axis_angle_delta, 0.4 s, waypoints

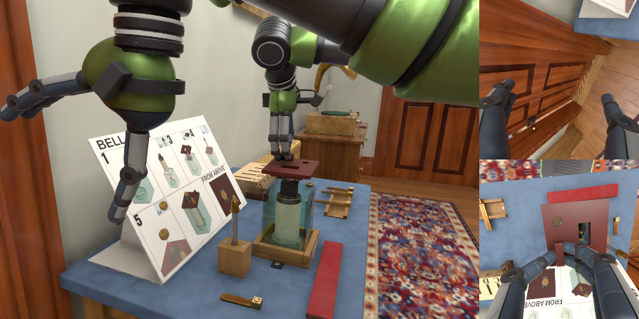R 554 -16 217, -8 2 -100, -24 97 3, 6, tips 0 -11 144, 12 12 146, -12 12 146. L 563 435 291, 65 29 -71, -64 -29 -71, 126, tips 0 75 145, 12 -74 147, -12 -74 147. Base. Camera 230 579 378, 58 -77 -26, -80 -61 1

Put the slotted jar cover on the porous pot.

right position: 0.0 -0.2 -1.1; rotation: 1.00 0.00 0.00 3.1; gripper: 0.0; thumb: 0.0 2.5 -1.4; index: 0.0 -2.5 -1.3; middle: 0.0 -2.4 -1.3
left position: 0.0 0.0 0.0
